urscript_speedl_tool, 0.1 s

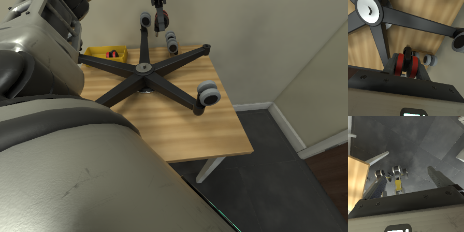R 432 138 -29, 0 100 0, 73 0 -68, 110. L -47 211 582, 6 100 1, -10 0 100, 45. Base. Head 43 54. Camera 387, 0 81 58, 100 0 0

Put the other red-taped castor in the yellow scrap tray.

speedl(in_tool([0.000, 0.000, 0.000, 0.00, 0.00, 0.00]), a=5) # right
rq_move(0) # right
speedl(in_tool([0.270, 0.058, 0.036, 0.01, 0.26, 0.01]), a=5) # left
rq_move(175) # left
set_base([0.000, 0.000, 0.00])
set_head([0.00, 0.00])
